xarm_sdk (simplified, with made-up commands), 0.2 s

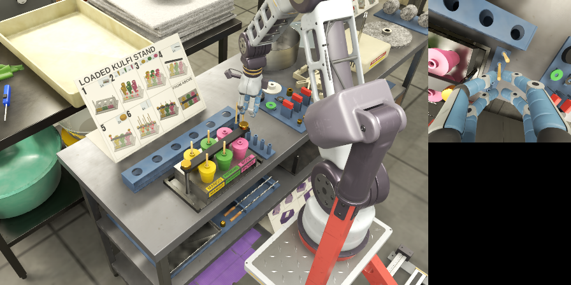R 688 -196 134, 0 0 -100, 40 -92 0, 5, tips 18 -11 146, 18 10 147, -18 10 147, -18 -10 147. Camera 36 609 992, 51 -50 -70, -70 -72 0
arm.set_servo_cartesian([687.7, -196.5, 134.2, -179.9, -0.1, 23.4])
arm.set_gripper_position(36)
arm.move_thumb(18.3, -11.1, 146.3)
arm.move_index(18.4, 10.3, 146.8)
arm.move_middle(-18.4, 9.8, 146.8)
arm.move_ring(-18.4, -10.0, 146.8)

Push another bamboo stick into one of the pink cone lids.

arm.set_servo_cartesian([687.7, -196.5, 140.2, -179.9, -0.1, 23.4])
arm.set_gripper_position(1)
arm.move_thumb(18.3, -7.1, 147.3)
arm.move_index(18.4, 4.3, 146.9)
arm.move_middle(-18.4, 3.8, 146.8)
arm.move_ring(-18.4, -4.0, 146.9)
